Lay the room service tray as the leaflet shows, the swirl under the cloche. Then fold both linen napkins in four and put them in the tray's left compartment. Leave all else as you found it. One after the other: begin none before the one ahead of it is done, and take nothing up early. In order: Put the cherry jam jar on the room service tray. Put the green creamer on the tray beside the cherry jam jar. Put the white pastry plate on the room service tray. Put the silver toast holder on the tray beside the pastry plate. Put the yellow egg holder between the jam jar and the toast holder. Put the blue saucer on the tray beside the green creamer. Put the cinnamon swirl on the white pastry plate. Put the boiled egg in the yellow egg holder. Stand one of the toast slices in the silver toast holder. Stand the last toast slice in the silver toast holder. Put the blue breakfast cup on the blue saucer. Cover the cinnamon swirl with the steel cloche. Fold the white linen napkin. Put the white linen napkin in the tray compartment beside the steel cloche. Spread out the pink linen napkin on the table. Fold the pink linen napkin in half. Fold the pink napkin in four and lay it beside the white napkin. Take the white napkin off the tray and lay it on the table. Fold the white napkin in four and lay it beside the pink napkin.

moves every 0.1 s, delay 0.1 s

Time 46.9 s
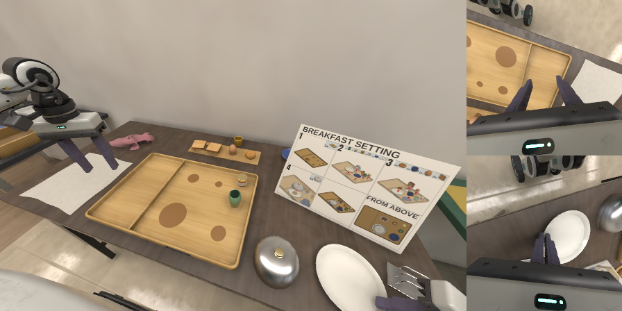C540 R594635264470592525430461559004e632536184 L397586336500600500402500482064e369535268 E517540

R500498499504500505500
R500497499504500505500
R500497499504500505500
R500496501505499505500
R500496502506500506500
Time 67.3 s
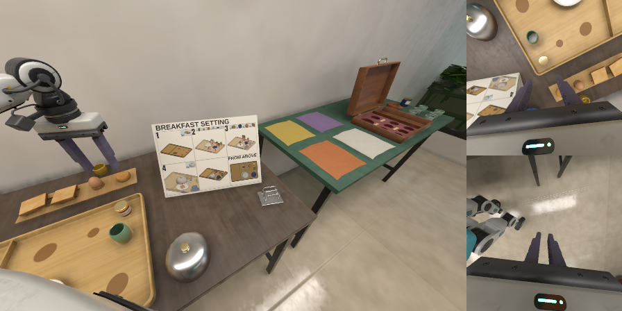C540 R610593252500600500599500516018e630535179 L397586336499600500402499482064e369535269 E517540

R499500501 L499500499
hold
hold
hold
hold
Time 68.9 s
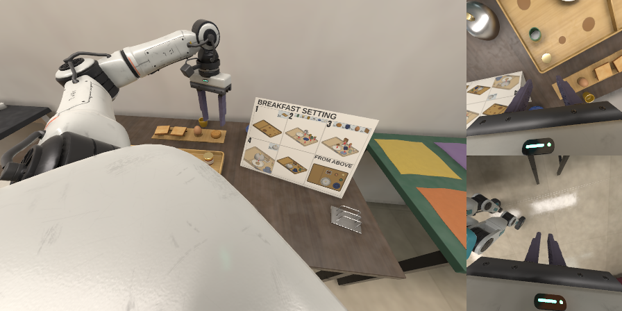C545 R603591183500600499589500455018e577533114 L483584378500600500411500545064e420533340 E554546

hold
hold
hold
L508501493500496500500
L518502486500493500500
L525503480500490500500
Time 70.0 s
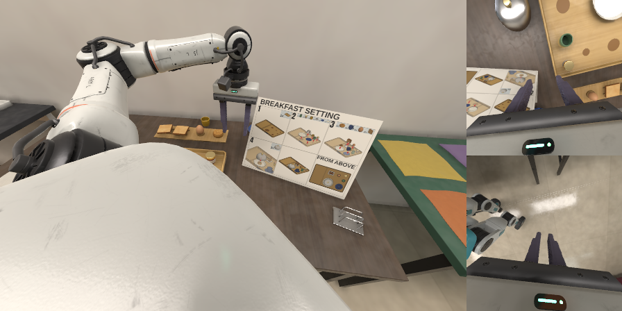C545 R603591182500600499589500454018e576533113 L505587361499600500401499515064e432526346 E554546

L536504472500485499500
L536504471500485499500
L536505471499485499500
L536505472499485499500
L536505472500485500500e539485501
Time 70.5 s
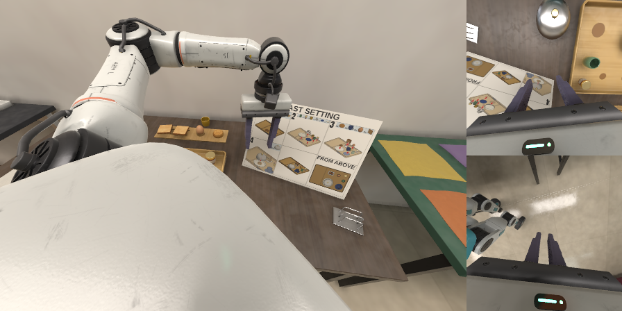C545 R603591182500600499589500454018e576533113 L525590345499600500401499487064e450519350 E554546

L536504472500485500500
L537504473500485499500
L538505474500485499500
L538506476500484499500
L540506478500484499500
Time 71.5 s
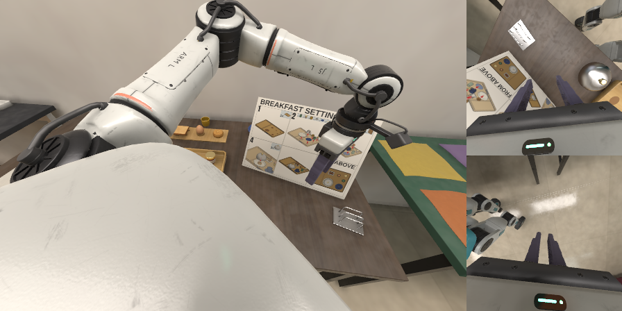C545 R603591182500600499589500454018e576533113 L568595319499600500426499433064e498513339 E554546

L540507480500485499500
L540506480500485499500
L540506479500485499500
L540507479500485499500
L538509481501486499500
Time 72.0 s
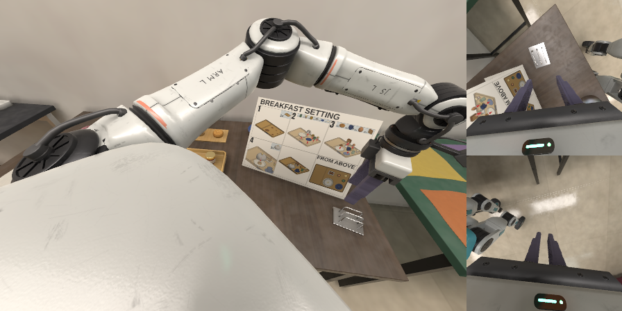C545 R603591182500600499589500454018e576533113 L591599308499600499448499414064e519518324 E554546

L529518486501489499500
L518526492501493499500
L508528498500497499500
L503526500
L501522501
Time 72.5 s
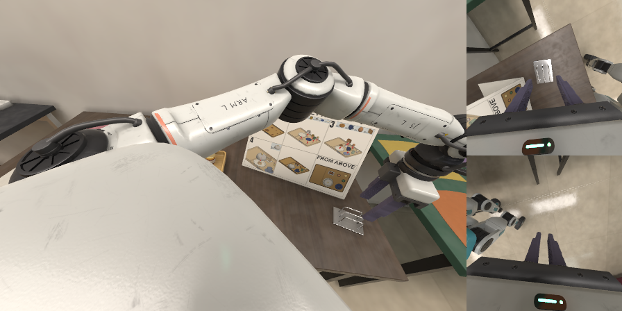C545 R603591182500600499589500454018e576533113 L600612304499600499459499409064e527528315 E554546

L500517500
L500510500
hold
hold
hold
L500505500
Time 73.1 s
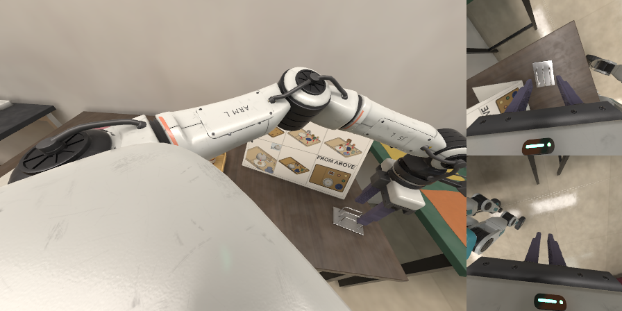C545 R603591182500600499589500454018e576533113 L600616304500600500459500409064e528531315 E554546

L500511500
L500515500
L500516501501499500500
L500515501
L500514500
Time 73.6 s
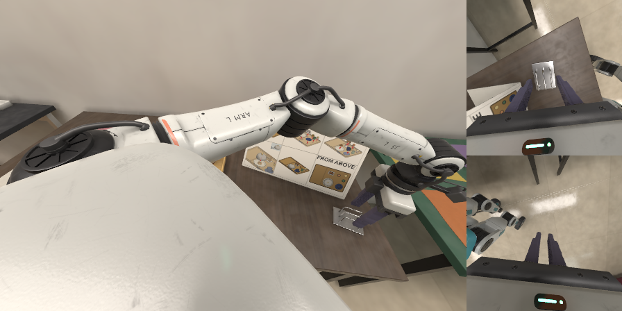C545 R603591182500600499589500454018e576533113 L600624304500600500459500409064e528535314 E554546

L500511500
L500508500
L500504500
hold
L500500500
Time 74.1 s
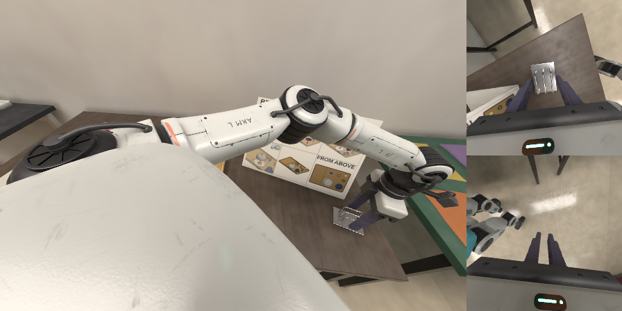C545 R603591182500600499589500454018e576533113 L600628304500600500460500409064e529537313 E554546

hold
L500500500500500500495
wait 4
L500500500500500500495
hold
L500500500500500500495
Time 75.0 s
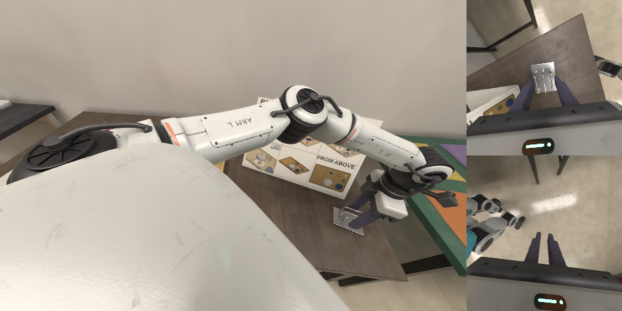C545 R603591182500600499589500454018e576533113 L600628304500600500460500409054e529537313 E554546

hold
L500500500500500500495
hold
L500500500500500500495
hold
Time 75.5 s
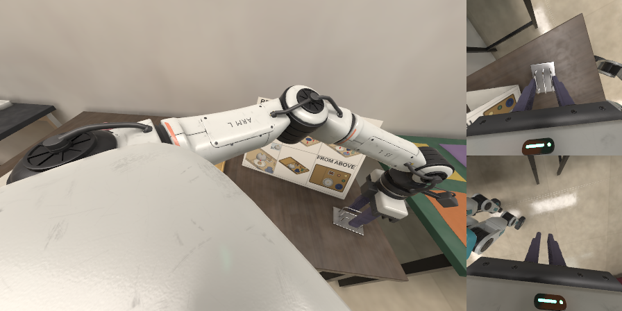C545 R603591182500600499589500454018e576533113 L600628304500600500460500409043e529537313 E554546

hold
hold
L500500500500500500495
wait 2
L500489500e499489502
L500477500
L501465500
L499459500
L494456502
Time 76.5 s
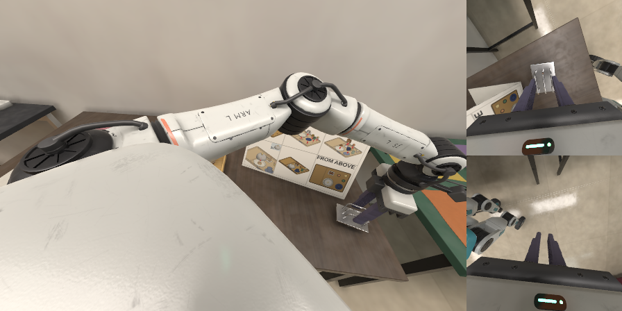C545 R603591182500600499589500454018e576533113 L600617304500600501459500409043e527529315 E554546

L486460504500499500500
L473473509
L462487513499498500500
L456496515
L455498515500498501500
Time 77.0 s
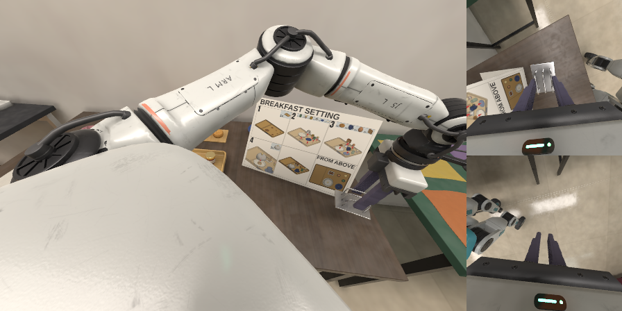C545 R603591182500600499589500454018e576533113 L586602308501600500461501408043e513516330 E554546

L455499514500497501500e465487525
L455499515e463488523
L455499515499498501500e462491521
L455499515499498501500
L455499515500498501500
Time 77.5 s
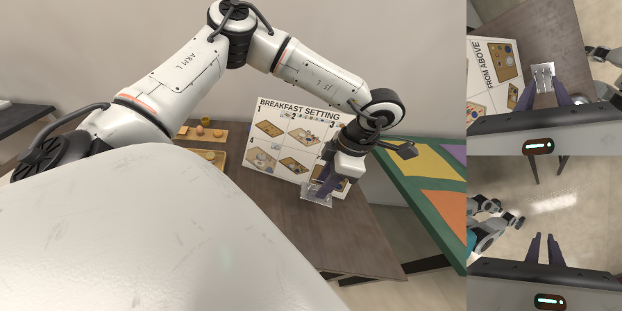C545 R603591182500600499589500454018e576533113 L562602316501600500465500406043e492511342 E554546

L455499515500498501500
L455499514500498501500
L455499514500498501500
L455499515500498501500
L455499515500498501500e448515508
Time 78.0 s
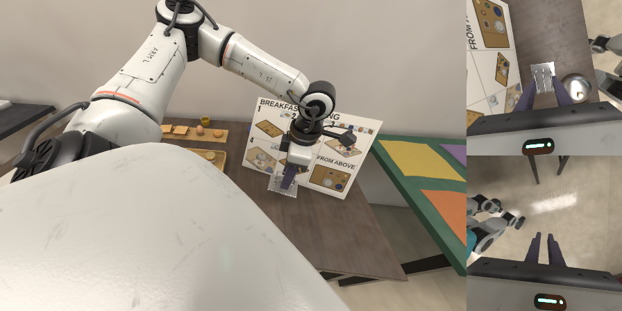C545 R603591182500600500589500454018e576533113 L537602324501600500469500405043e466512349 E554546

L455499514500497501500
L455499514e448522500
L456498515500498501500e446526496
L455499515500498501500e446528491
L455499515500498501500e447527486
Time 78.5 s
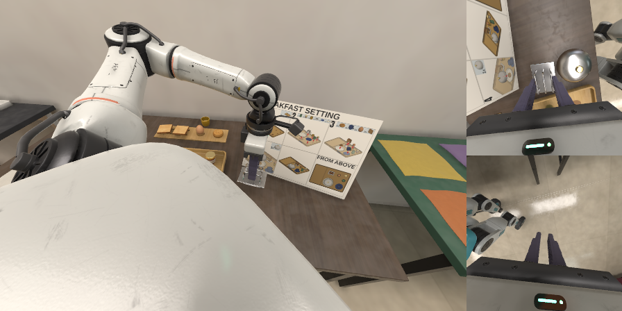C545 R603591182500600500589500454018e576532113 L512601332501600500473500404043e436525348 E554546

L455499515500498501500
L455499515500498501500
L456499515500498500500e456534470
L456499515500498500500e462535468
L455499515500498501500e466531466
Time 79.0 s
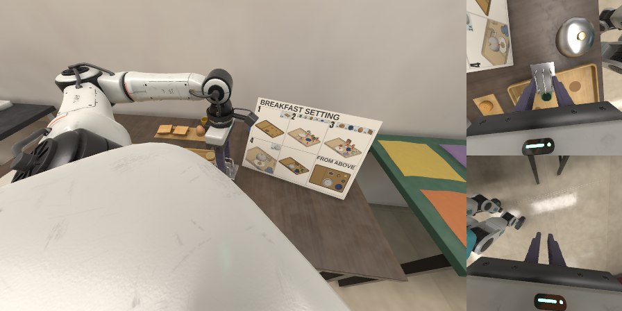C545 R603591182500600499589500454018e576533113 L487601339502600500477500403043e410543332 E554546

L455500516500497501500e470521465
L456501517e473511466
L456503518500498501500e476499468
L456504519500497501500e479493470
L456504519500497501500e482488473
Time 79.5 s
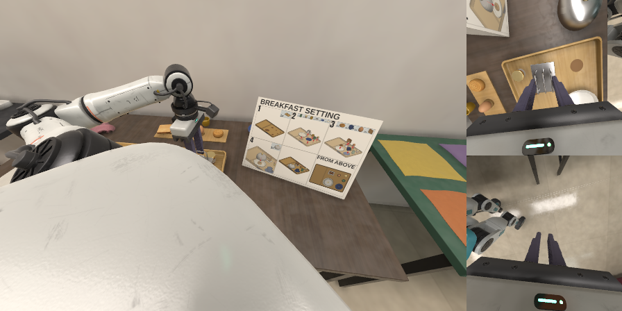C545 R603591182500600499589500454018e576533113 L463603348501600500481500402043e395548313 E554546

L457504520501498501500
L457504520501498501500
L457504519500497501500
L457504518e493503483
L458504519501498500500e496504487
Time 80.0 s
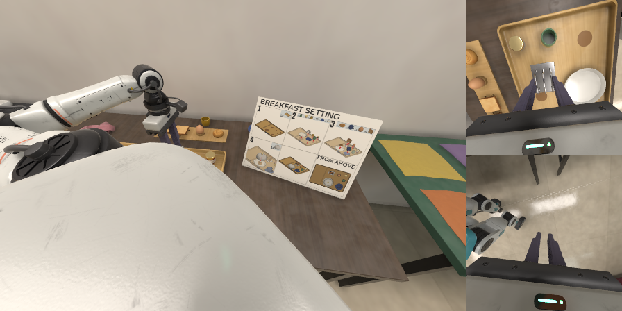C545 R603591182500600499589500454018e576532113 L439605358501600499485499401043e389546301 E554546

L458506519501497500500e497503490
L460508518500497501500e498499495
L470516513e499501497
L480524509e500504498
L490527505
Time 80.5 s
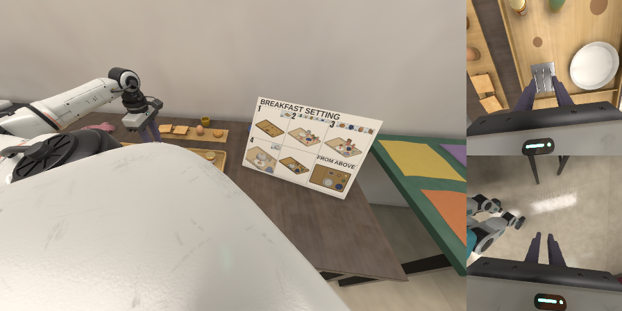C545 R603591182500600499589500454018e576533113 L419612367501600499489500401043e388548298 E554546

L497525501
L500521500
L501516500
L501508500
hold
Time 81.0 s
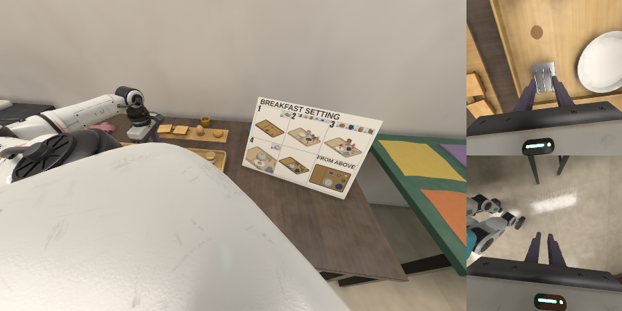C545 R603591182500600499589500454018e576533113 L417624368500600500489500401043e389549299 E554546

L500499499500499500500
hold
L500499500
hold
L501500500
L500501500e500504498
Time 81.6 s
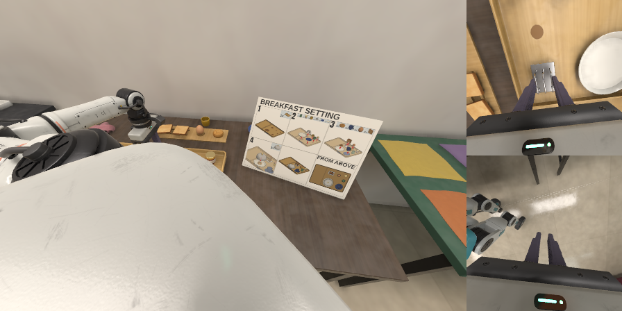C545 R603591182500600499589500454018e576533113 L417624368500600500490500401043e389549299 E554546

L500501500
L500501500
L500501500
L500501500
L500501500
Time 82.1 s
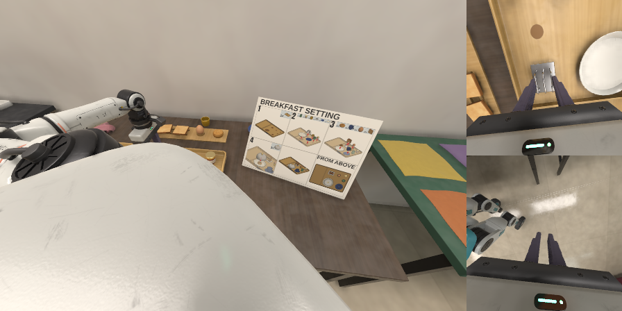C545 R603591182500600499589500454018e576533113 L417625368500600500490500401043e389550299 E554546

L500502499
L500503499
L500499500
hold
hold
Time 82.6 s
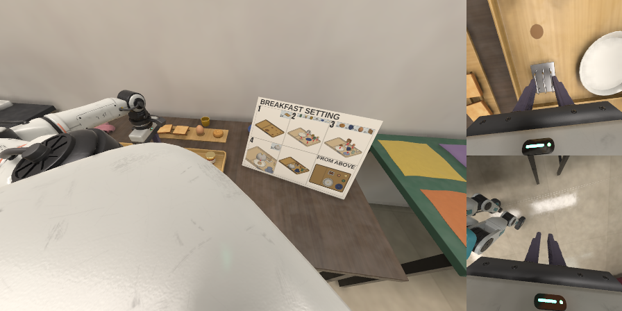C546 R603591182500600499589500454018e576533113 L417626368500600500490500401043e389549299 E554546

hold
hold
hold
L500500500500500500529
hold
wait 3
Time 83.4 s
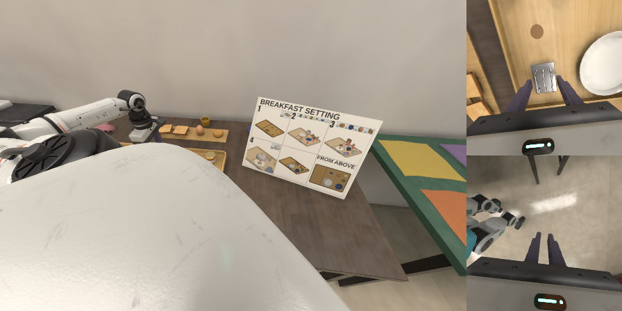C545 R603591182500600499589500454018e576533113 L417626368500600500490500401072e389550299 E554546

hold
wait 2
L500489499500500500504
L500478499
L500469500e498495497
L501465502500499500500e500496502
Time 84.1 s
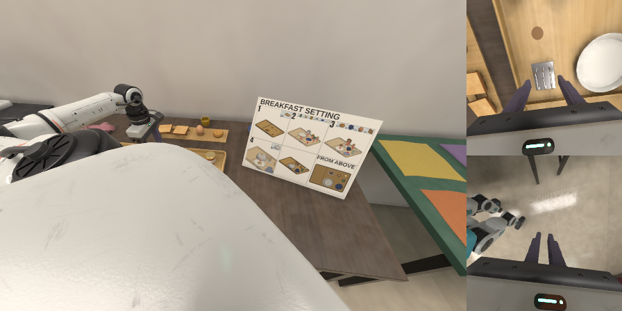C545 R603591182500600499589500454018e576533113 L417617368500600500490500401076e388548298 E554546

L506467509500494499500e502496508
L511473515500489498500
L513483520500486498500
L514491522501485498500
L515494522501484498500
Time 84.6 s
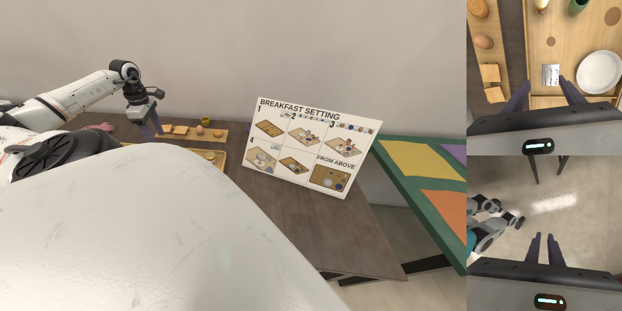C545 R603591182500600499589500454018e576533113 L423605376503600501510501401076e391545306 E554546

L515494522501484498500e510500520
L515494523501485498500e510500518
L515494523502485498500e510499517
L515494522502484498500
L515494522501484498500
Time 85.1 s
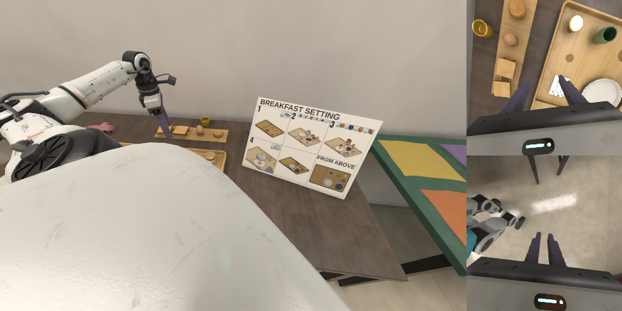C545 R603591182500600499589500454018e576533113 L431601388506600505539502408076e397544317 E554546

L515494522501484498500
L514494522501485498500
L514494522502485498500
L515494523502484498500
L514495523502484498500
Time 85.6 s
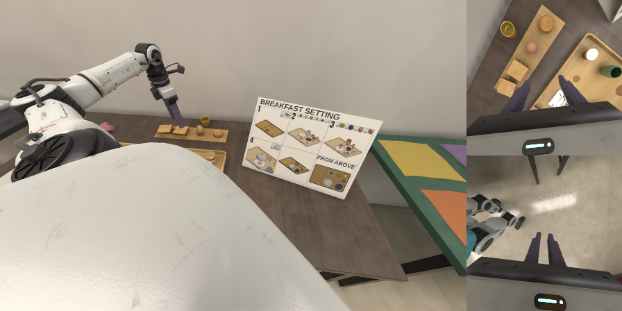C545 R603591182500600499589500454018e576533113 L440598402509599509568501426076e404541327 E554546

L514497523502485498500
L513501523504485498500
L512506523505486497500
L510511522507486497500
L511513523508486497500
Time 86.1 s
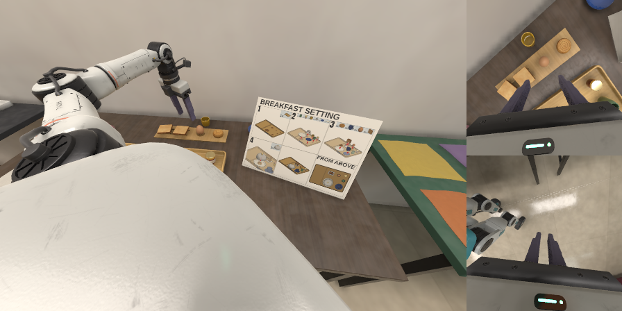C545 R603591182500600499589500454018e576533113 L446600414510598518584502446076e409538332 E554546

L510514523508486497500
L510513523508487497500
L510513522508487497500
L509513522508486498500
L510513522508486498500
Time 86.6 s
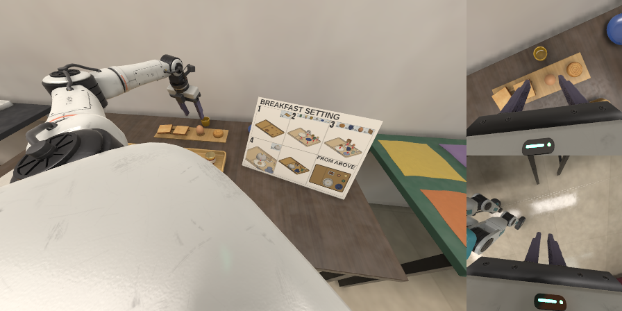C545 R603591182500600499589500454018e576533113 L451607426507594534595504470076e413537336 E554546

L509513522508487497500
L508512520507488497500
L507510518506489498500
L506509515505491498500
L505508513505492498500
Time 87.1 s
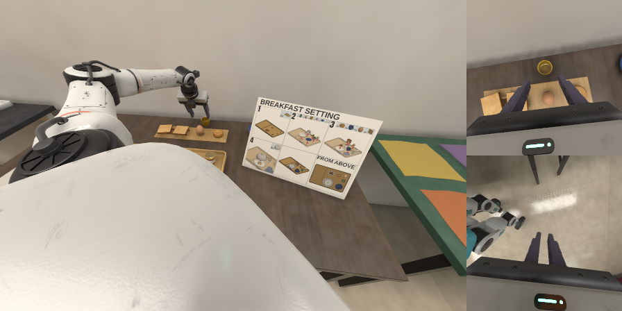C545 R603591182500600499589500454018e576533113 L455614436502589546600501492076e420536341 E554546

L504506511504494499500
L504504508503495499500
L502502504
hold
L500500500
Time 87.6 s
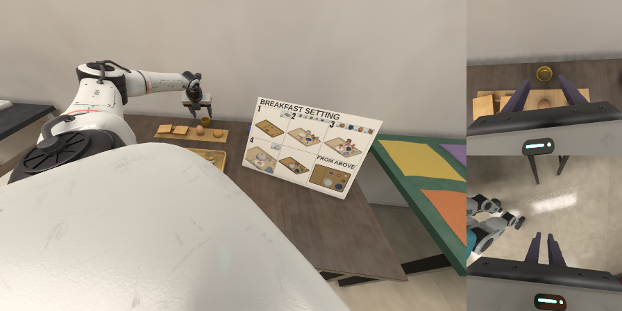C545 R603591182500600499589500454018e576533113 L457616440500587550600500500076e423536342 E554546

hold
L500501501
L500505503
L501510506
L501514509
L501517510e518501509
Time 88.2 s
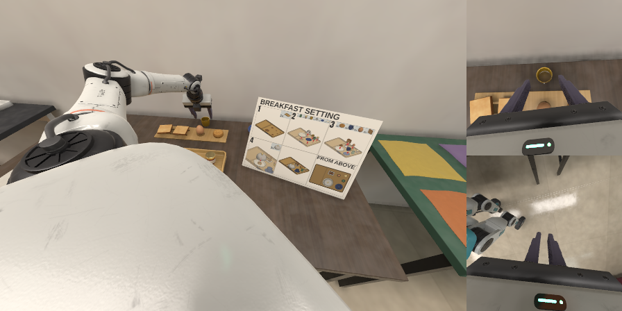C545 R603591182500600499589500454018e576533113 L457620443500587550600500500076e427537345 E554546

L501517511e519501509
L501516510
L501514509
L501513508
L501510507
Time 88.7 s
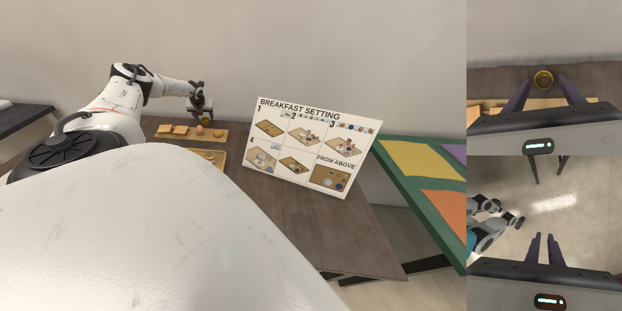C545 R603591182500600499589500454018e576533113 L458628448500587550600500500076e437539349 E554546

L500508505
hold
L500501501
L500500500
hold
L500500500500500500496
hold
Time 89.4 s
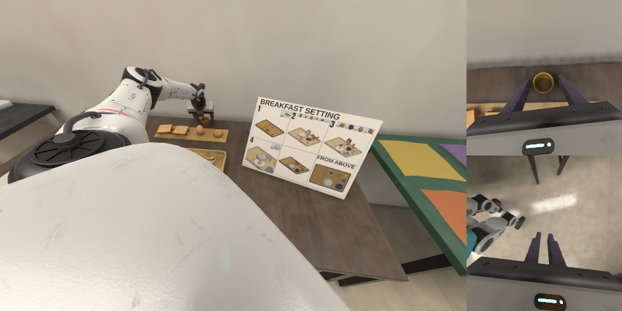C545 R603591182500600499589500454018e576533113 L458630449500587550600500500076e440541349 E554546

hold
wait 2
L500500500500500500496
hold
L500500500500500500496
hold
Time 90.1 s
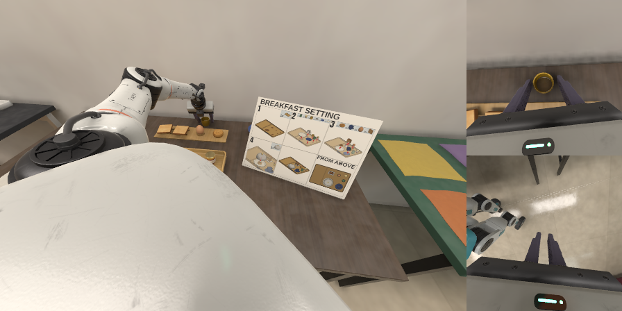C545 R603591182500600499589500454018e576533113 L458630449500587550600500500064e440541349 E554546

L500500500500500500496
hold
L500500500500500500496
hold
L500500500500500500496
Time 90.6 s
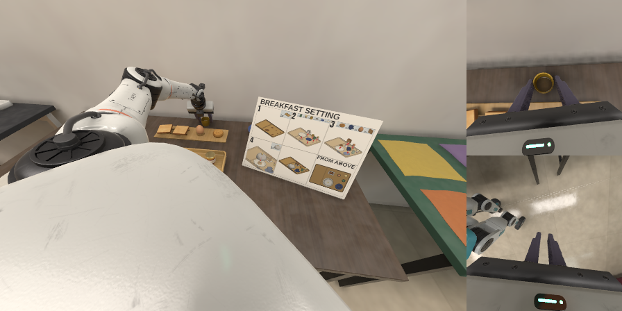C545 R603591182500600499589500454018e576533113 L458630449500587550600500500056e440541349 E554546

hold
L500500500500500500496
hold
L500500500500500500496
hold
L500500500500500500496
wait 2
L500491499
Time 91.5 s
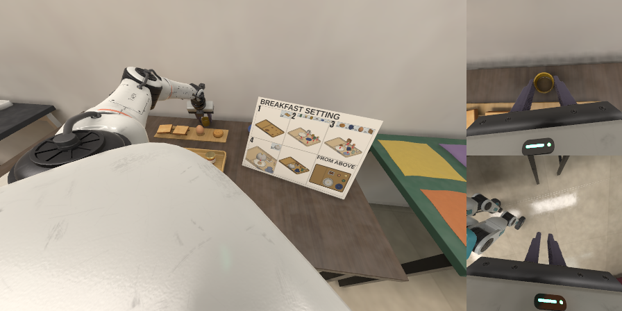C545 R603591182500600499589500454018e576533113 L458630449500587550600500500049e440541349 E554546

L500481498
L499472496
L500467495
L500464495
L500463492500501500500
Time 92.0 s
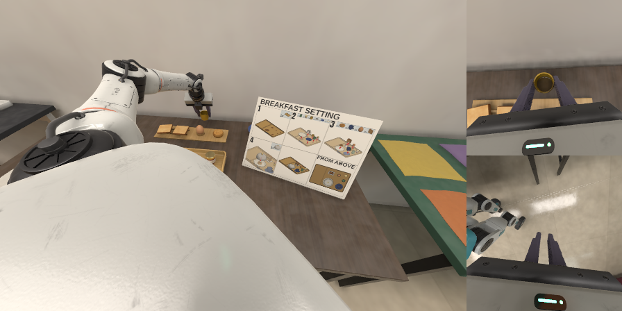C545 R603591182500600499589500454018e576533113 L458615447500587550600500500049e431535346 E554546

L498470482500504500500
L497479471500506500500
L496488464500508500500
L497495461499510500500
L497499460499511500500e467516471
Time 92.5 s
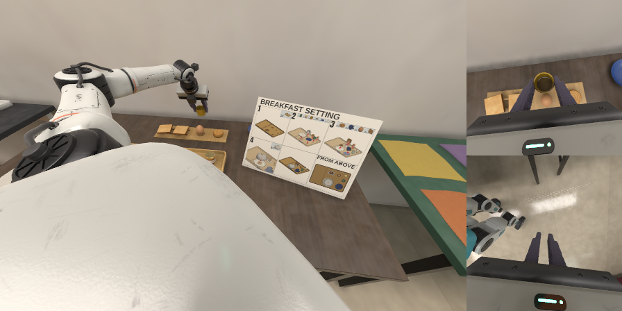C545 R603591182500600499589500454018e576533113 L456604432506586550599501487049e412538335 E554546

L496500459499511500500e470515471
L496501459499511500500e473514470
L496501459499512500500
L497501460499513499500
L496504460499514500500
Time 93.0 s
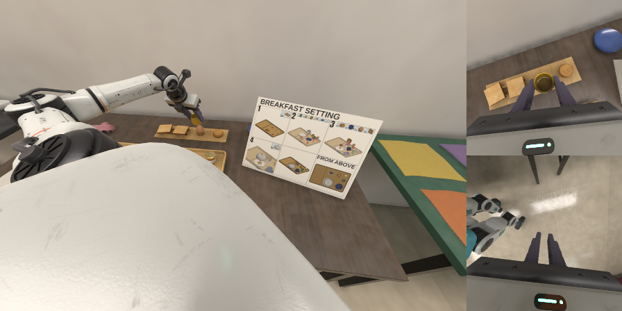C545 R603591182500600499589500454018e576533113 L454604410516586548594501466049e397545317 E554546

L497505462499515500500
L497505464499515500500e486507471
L497505465499514499500e487509469
L497505465499514499500e489507470
L496505465499514500500e490503471
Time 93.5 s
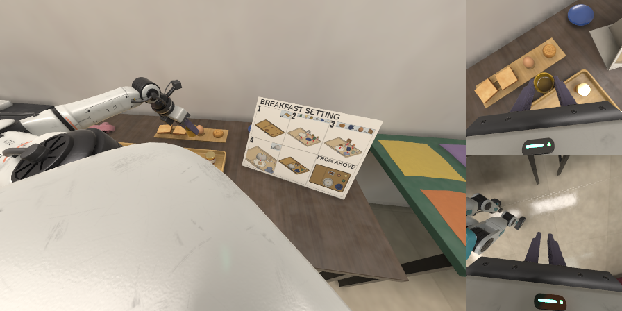C545 R603591182500600499589500454018e576533113 L452607390529586542582500442049e389550300 E554546

L496505465499514500500e492503472
L496505465499515500500e493504471
L496505466500514500500
L497509467500513500500
L497515470499512500500e495487481
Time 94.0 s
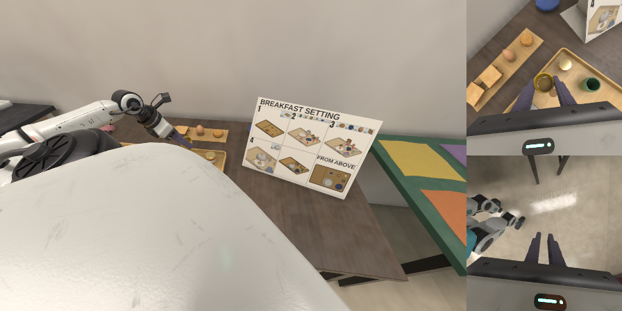C545 R603591182500600499589500454018e576533113 L450610371538586533564501423049e386551284 E554546

L498523480499508500500e495477492
L499528491500504500500e497477503
L500527497e499483509
L499523499e501488512
L499518500500500500500e501487512
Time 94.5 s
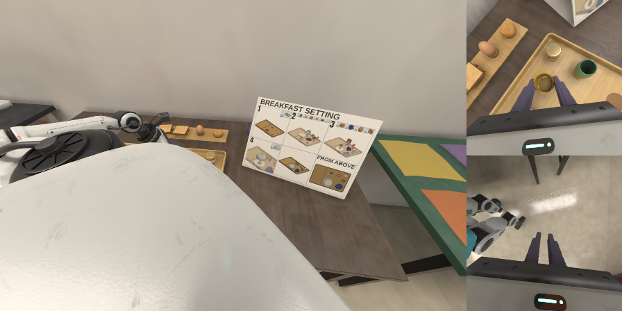C545 R603591182500600499589500454018e576533113 L450623365541586529557501418049e384541285 E554546

L500514500e501486512
L500508500
hold
hold
hold
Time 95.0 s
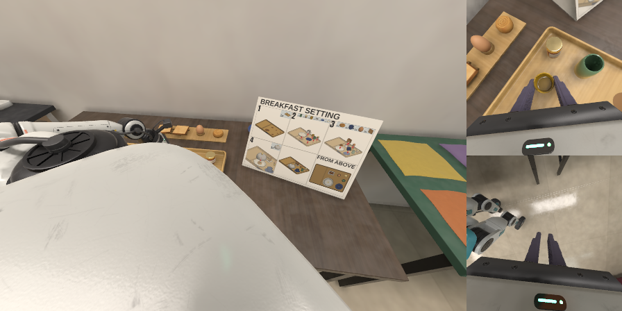C545 R603591182500600499589500454018e576533113 L450627365541586529557501418049e385537288 E554546

hold
L500501500e501496504
L500502500e501494505
L500502500e501493505
L499502500e501492504
L500502500
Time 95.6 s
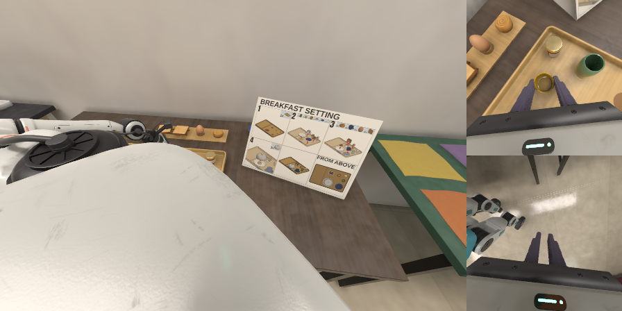C545 R603591182500600499589500454018e576533113 L450628365541586529557501418049e385534290 E554546

L500502500
L500502500
L500503500
L500504500
L500500500
hold
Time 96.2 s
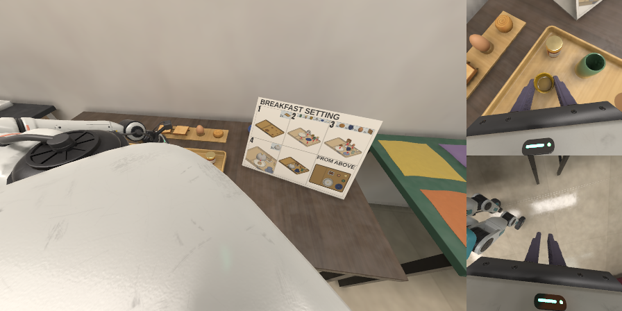C545 R603591182500600499589500454018e576533113 L450629365541586529557501418049e385534291 E554546

hold
hold
hold
hold
L500500500500500500523
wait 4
